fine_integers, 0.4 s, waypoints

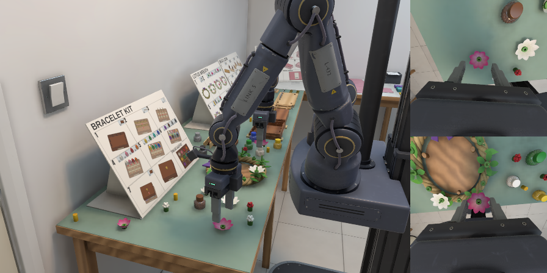R 292 -41 106, 0 0 -100, 0 -100 0, 49. L 315 349 57, 1 0 -100, -20 -98 0, 59. Base. Camera 111 1046 549, 32 -88 -36, -94 -34 -1
29194,-4052,10639,31381,-62,-6,4865,31518,34870,5729,-31246,3230,-94,5853,0,0,0

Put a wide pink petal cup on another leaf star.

28194,-2039,10329,31396,37,-38,4665,31517,34866,5728,-31241,3231,-83,5853,3,16,0
